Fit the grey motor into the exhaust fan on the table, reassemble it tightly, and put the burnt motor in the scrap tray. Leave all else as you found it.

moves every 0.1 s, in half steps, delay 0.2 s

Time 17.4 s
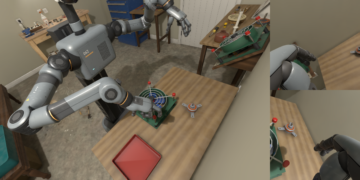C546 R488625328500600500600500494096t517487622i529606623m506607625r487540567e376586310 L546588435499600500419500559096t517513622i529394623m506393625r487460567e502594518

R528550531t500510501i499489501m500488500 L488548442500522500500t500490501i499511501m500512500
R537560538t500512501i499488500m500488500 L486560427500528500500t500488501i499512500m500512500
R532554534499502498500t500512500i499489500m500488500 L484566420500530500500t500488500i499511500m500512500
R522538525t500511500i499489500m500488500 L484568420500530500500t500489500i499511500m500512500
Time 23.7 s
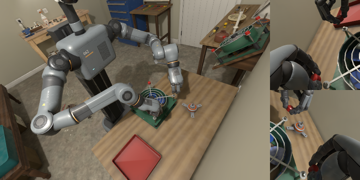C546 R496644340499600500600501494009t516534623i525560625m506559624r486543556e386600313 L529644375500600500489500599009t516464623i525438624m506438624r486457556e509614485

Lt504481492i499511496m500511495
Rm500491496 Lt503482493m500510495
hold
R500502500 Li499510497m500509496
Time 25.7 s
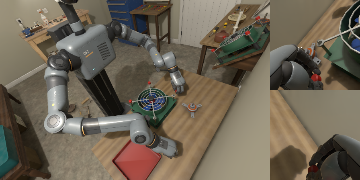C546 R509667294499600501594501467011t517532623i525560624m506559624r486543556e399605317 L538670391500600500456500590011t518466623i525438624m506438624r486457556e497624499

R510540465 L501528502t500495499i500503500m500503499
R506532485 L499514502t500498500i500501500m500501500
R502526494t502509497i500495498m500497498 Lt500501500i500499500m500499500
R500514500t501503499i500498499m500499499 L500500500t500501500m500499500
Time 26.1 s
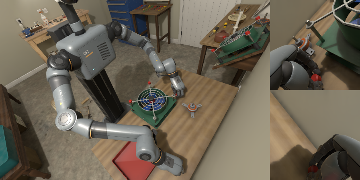C546 R511676283500600501592501461011t517532623i525560624m506559624r486543556e406608320 L538679392500600499456500590012t518466623i525438624m506438624r486457556e495626498

R500506500t500499500i500501500m500501500 Lt500502500i500498500m500498500
R500502500t500499500i500501500m500501500 Lt500502500i500498500m500497500
Rt500498500i500502500m500502500 Lt500508500i501494500m500494500r500501502
Rt500498500i500502500m500503500 Lt500510500i501494500r500501505
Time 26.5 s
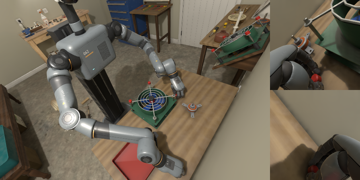C546 R512679283500600501592500461013t517531623i525561624m506560624r486543556e407609321 L538679392500600499456501590015t518467623i525436624m506436625r486457556e495626498

Rt500495500i501506500m500508500r500499502 Lt499510500i500496500r500501505
Rt500494500i501507500m500509500r500499505 Lt499508500i500499500r500501505
Rt500496500m500506500r500498506 Lr500501505
Rr500498506 Lt500501500r500501504
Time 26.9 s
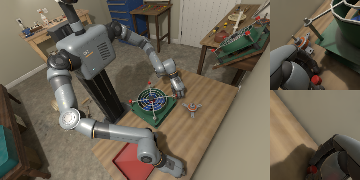C546 R512679283500600501592500461020t517528623i525564624m506564624r486542557e407609321 L538679392500600499456501590029t517476623i526430624m506430625r487458560e495626498

Rr500499505 Lt500498500r500501503
R500498500i500501500 L500498500
R500496500r500500502 L500496500t500497500
R500496500 L500496500
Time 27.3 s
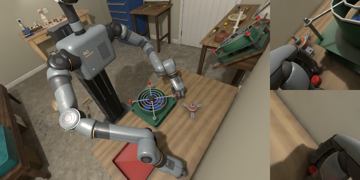C546 R512679283500600501592500461029t517524623i526569624m506570624r487540565e407609321 L538679392500600499456501590032t517479623i526430624m506430625r487460566e495626498

R500486500r500500501 L498486499
R498464501 L498466501
R493448510500494500500 L491442504500508500500
R484442527500484500500 L479418506500524500500
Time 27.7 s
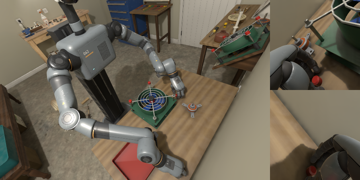C546 R512677283500600501592500461030t517524623i526570624m506570624r487540566e406608321 L538677392500600499456501590030t517477623i526430624m506430625r487460566e495625498

R471444548499470502500e450468473 L470406510500538500500
R461448568499454502500e441464472 L461408513502550501500
R456454581502444501500e442464477 L454422516502558501500
R451456588502442501500 L449442518499564502500
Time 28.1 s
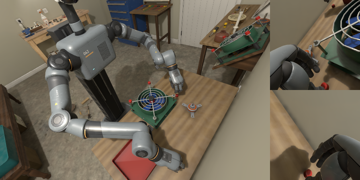C546 R507664291500600500597500477030t517524623i526570624m506570624r487540567e395601314 L533659394500600499475501597030t517477623i526430624m506430625r487460566e502614504

R449454589502440501500 L444462519499570502500
R449454589501440502500 L444480519502574501500
R451454590501440502500 L444486519502578501500
R451458590501438502500 L441490522501582502500
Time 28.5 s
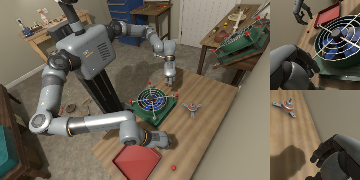C546 R496654310500600499598500521030t517524623i526570624m506570624r487540567e384594311 L522647398501600499525500597030t517477623i526430624m506430625r487460566e505605506

R450462592502438501500 L439490522501584502500
R448472593502438501500 L440490520501584502500
R445484594501436502500 L438490519501584502500
R447490597501436502500e504496499 L435488523501582502500
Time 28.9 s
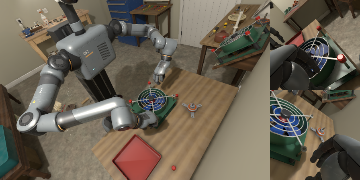C546 R486645329500600499579500562030t517524623i526570624m506570624r487540567e379590311 L509645403500600500576500565030t517477623i526430624m506430625r487460566e509604501

R447494597501434502500e513500500 L439490522502572501500
R447494597501430502500e523508500 L456494516502556501500
R446496599501430502500e527514502 L472496509501536502500
R447498597502438501500e530516505 L489498503
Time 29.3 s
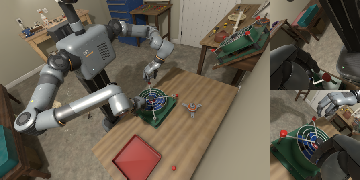C546 R475643348500600499546501589030t517524623i526570624m506570624r487540567e380590310 L497643407500600500598500518030t517477623i526430624m506430625r487460566e511604495

R454500587502448501500e529510502
R464500565501460502500e529510502
R477500541501474502500
R491500516500488500500
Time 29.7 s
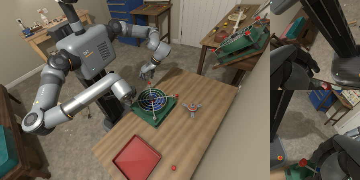C546 R463642370500600499497501600030t517524623i526570624m506570624r487540567e387593311 L494642409499600500600501502030t517477623i526430624m506430625r487460566e512605492

hold
hold
hold
R502516499502502501500 L501518498501500498500
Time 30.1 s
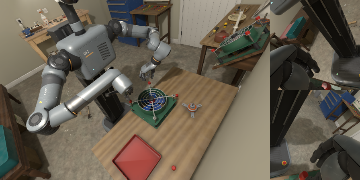C546 R461642373500600499488501599030t517524623i526570624m506570624r487540567e388593311 L494642409499600500600501503030t517477623i526430624m506430625r487460566e512605492

R503532497 L501536496
R501540496 L499544496
R501538498t500502500i500498500m500498500 L499542498499500498500t500498500i500502500m500503500
R498530499t500505500i500496500m500496500 L500534500t500496500i500504500m500506500
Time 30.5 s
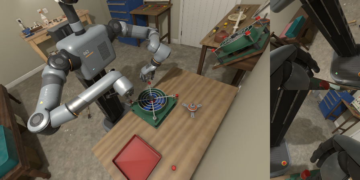C546 R461647373500600500489500599030t517524623i526570624m506570624r487540567e388596312 L494647408500600501600500503030t517477623i526430624m506430625r487460566e511607492

R500520500i500496500m500496500 L499524502i500504500
R499512502t500504500i500496500m500496500 L499512502t500496500i500504500m500506499
R500506500t500503500i500496500m500496500 L500506500t500497500i500504500m500506499
Rt500503500i500496500m500496500 Lt500497500i500504500m500505500
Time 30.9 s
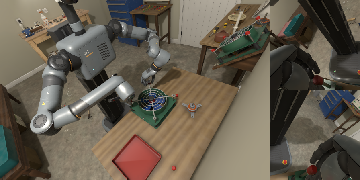C546 R461652373500600500489500599023t517527623i525567625m506566624r487540567e388598312 L494654408501600500600499503023t517474623i525433624m506435625r487460566e510609492

R500502500t500504500i500495500m500495500 Lt500497500i500504500m500504500
Rt500504500i500501500m500495500 Lt500502500i500504500m500504500
R498498499t500499500i500501500m500495500 Lt500502500i500505500m500505500
Rt501510497i499494498m500496498r500500499 L500498500i500505500m500499500
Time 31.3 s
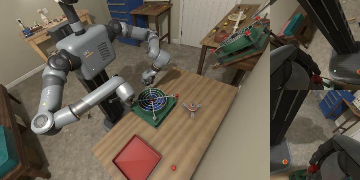C546 R461653373500600500489500599014t517531624i525563625m506561625r487540567e388598313 L494655408501600500600499503014t517471624i525438625m506441624r487460566e510609492

R500498500t502520493i499488497m500492495r500500497 Lt501490498i500503499m500503498r500500499
Rt503525490i499486496m500489494 L502498501t502480495i499507497m500507496r500500497
Rt503527489i499486495m500488494r500500497 Lt502476492i499510495m500510495
Rt504529487i499484494m500487493r500500497 Lt502479493i499511495r500500497
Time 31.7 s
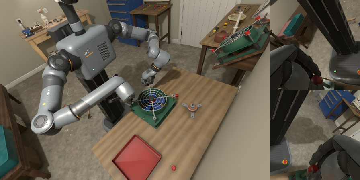C546 R461653373500600500489500599011t517533623i525562625m506560624r487540565e388598313 L494654408501600500600499503012t517471623i525440625m506443624r487460566e510609492

Rr500500497 Lt503477492i499514495m500510495r500500497
Rr500500497 Lt503482494i499511496m500507497r500500498
R498494499t504528488r500500497 Lt501494498i500504499m500502499r500500501
R498492499 L498500501t500501500i500499500m500498501r500500502
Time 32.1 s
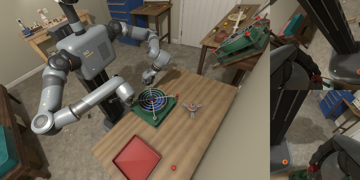C546 R461653373500600500489500599010t517534623i525562625m506559624r487540561e388598313 L494654408501600500600499503008t516468623i525440624m506446623r487460562e510609492

R500484500500500500500r500501498 Lt500501500i500498500m500498500
R500476500 L498502501t500501500i500498500m500497500
R498476501t504521492i499487496m500491496r500501498 Lt500502500i500498500m500497500
R499474502t504519493i499489496m500492497r500501499 L500504500t500505500i501494500m500491501r500500501
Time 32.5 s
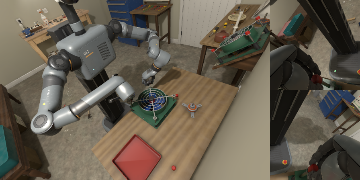C546 R461651373500600500489500599010t516534623i525562625m506559623r487541558e388597312 L494654408501600500600499503013t516471623i525438625m506444623r487460563e509609492

R500472500i499488496r500501499 Lt501507500i501494500m500488501r500500502
R500474500r500501499 L500502500t501505500m500491501r500500502
R500484500 L501498502t501500500r500500502
L501494502t501495500i500503500m500503500r500500502
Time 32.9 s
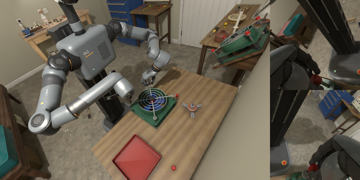C546 R461646373500600500489500599010t517534623i525562625m506559624r487542557e388595312 L494655408501600500600499503024t516475623i525433625m506435624r487460564e509610492

L501496502t500494500i500505500m500505500
Lt500495500m500505500
L500502500t500496500i500505500m500505500
L500502500t500497500i500505500m500505500
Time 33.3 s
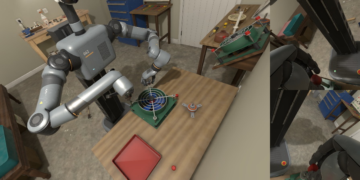C546 R461644373500600500489500599010t518534623i525562625m506559624r486542556e388595312 L494655408501600500600499503021t517472623i525435625m506435625r487460567e509609493

Lt500497500i500505500m500505500
Lt500502500i500501500m500505500
L500498500t500495499i500503499m500503499
Lt502482495i499509497m500507496r500500497
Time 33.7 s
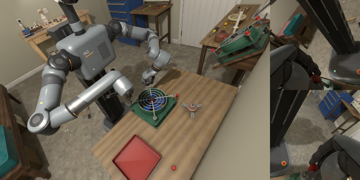C546 R461644373500600500489500599010t518534623i525562625m506559624r486542556e388595312 L494655408501600500600499503014t517470624i525439625m506440625r487460567e509609493

L502498501t503476492i499511496m500509495
L500496500t502478492i499511496m500509495r500500497
Rt502518493i499487495 Li499513496m500511495r500500497
Lt502476491i499514495m500512494r500500497
Lt503473489i499516494m500514493r500500497
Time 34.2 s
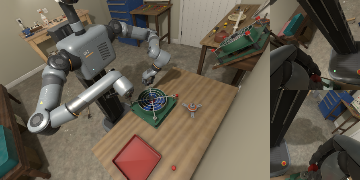C546 R461644373500600500489500599010t518534623i525562625m506559624r486542556e388595312 L494655408501600500600499503010t517468623i525440625m506441624r487460563e509609493

Lt504470487i499517493m500515493r500500497
hold
L500494500r500499497
L500490500
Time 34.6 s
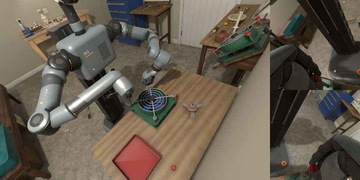C546 R461644373500600500489500599010t517533623i525562624m506559624r486542556e388595312 L494655408501600500600499503010t517467623i525440625m506442624r487460560e509609493

L500484500
L498478501m500515492r500499499
L498478501
L500474500
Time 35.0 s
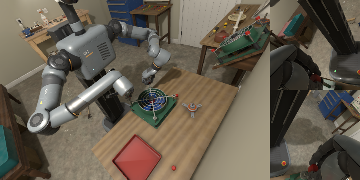C546 R461644373500600500489500599010t517533623i525562624m506559624r486542556e388595312 L494652408501600500600499503008t516466623i525441625m506442625r487459557e510609493

L500472500
L500474500
L500484500
hold
